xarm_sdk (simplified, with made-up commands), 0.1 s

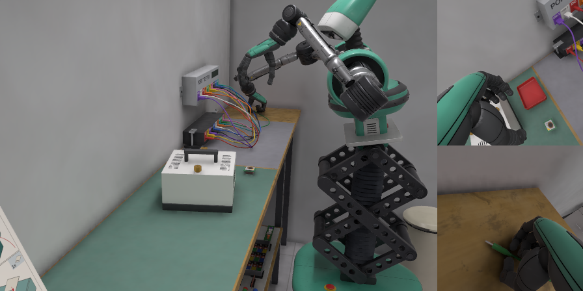R 490 -509 -5, 10 -12 -99, -80 -60 -1, 5, tips 18 33 106, 18 62 107, 6 43 74, -10 40 66, -21 39 60. L 373 332 308, 0 0 -100, -100 0 0, 61, tips 15 -9 125, 21 -85 126, 4 -85 125, -12 -86 122, -27 -87 110. Base. Camera 185 1730 538, 21 -93 -30, -98 -22 1
right.set_servo_cartesian([490.4, -508.9, -5.0, -179.5, -9.3, -53.5])
right.set_gripper_position(41)
right.move_thumb(17.6, 32.9, 105.9)
right.move_index(18.0, 61.5, 107.2)
right.move_middle(6.0, 43.5, 74.2)
right.move_ring(-10.2, 39.8, 66.5)
right.move_little(-21.2, 39.0, 59.8)
left.set_servo_cartesian([372.9, 332.0, 307.7, 180.0, 0.0, -90.1])
left.set_gripper_position(537)
left.move_thumb(15.3, -9.2, 124.5)
left.move_index(20.9, -85.0, 125.6)
left.move_middle(4.1, -84.7, 125.3)
left.move_ring(-12.4, -85.6, 121.6)
left.move_little(-27.0, -87.1, 109.5)
base.move(0.0, 0.0, 0.0)

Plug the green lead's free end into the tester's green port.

right.set_servo_cartesian([489.9, -509.4, -7.5, -179.5, -9.3, -53.5])
right.set_gripper_position(42)
right.move_thumb(17.6, 33.6, 106.8)
right.move_index(18.1, 60.4, 108.2)
right.move_middle(5.8, 43.8, 74.0)
right.move_ring(-10.3, 39.7, 66.5)
right.move_little(-20.8, 39.0, 59.9)
left.set_servo_cartesian([373.1, 331.7, 307.6, 180.0, 0.0, -90.1])
left.set_gripper_position(538)
left.move_thumb(15.4, -8.9, 124.5)
left.move_index(20.9, -84.4, 125.6)
left.move_middle(4.1, -84.4, 125.3)
left.move_ring(-12.4, -85.8, 121.6)
left.move_little(-27.0, -87.2, 109.5)
base.move(0.1, -0.2, 0.0)
